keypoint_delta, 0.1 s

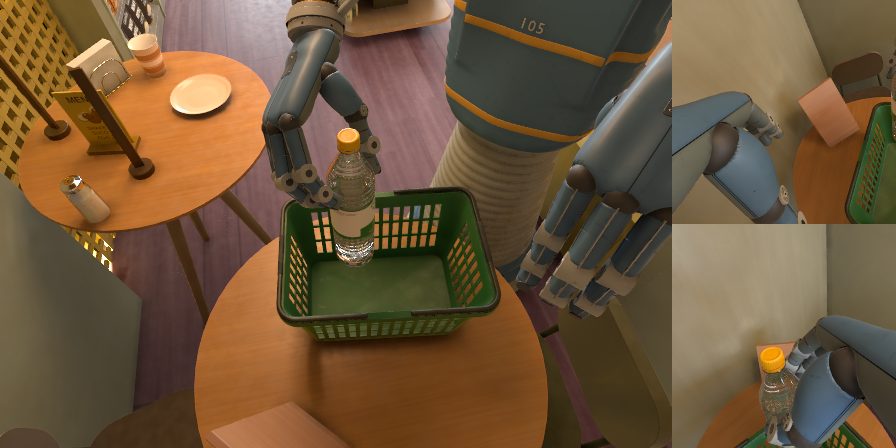R -14 497 421, 44 76 -47, -72 -1 -69, 66, tips 27 29 198, 37 121 200, 7 120 200, -22 115 194. L 258 438 281, 0 100 0, 63 0 78, 154, tips 27 17 196, 37 -167 198, 7 -168 200, -22 -169 194. Camera 994, -5 83 56, 100 7 0

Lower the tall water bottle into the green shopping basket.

R543554517493500503520502517t504522496i500485498m500492498r500501500 L500501499500500500500499500
